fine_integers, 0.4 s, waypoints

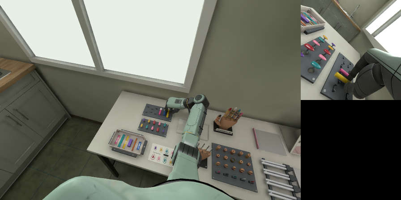R 615 336 65, 7 28 -96, -34 91 24, 0, tips 20 43 149, 22 68 151, 8 52 77, -14 50 69. Base. Head 41 49. Camera 89 51 847, 50 44 -75, 66 -75 0
61477,33604,6476,-5014,29552,4094,0,1960,4255,14853,2151,6847,15066,823,5244,7750,-1354,4993,6883,0,0,0,7188,8485

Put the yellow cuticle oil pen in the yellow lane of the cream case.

53484,35625,7298,-5363,29689,2613,0,1972,4966,14653,2261,6048,14827,822,5351,7589,-1353,5119,6794,2,0,6,7168,8487
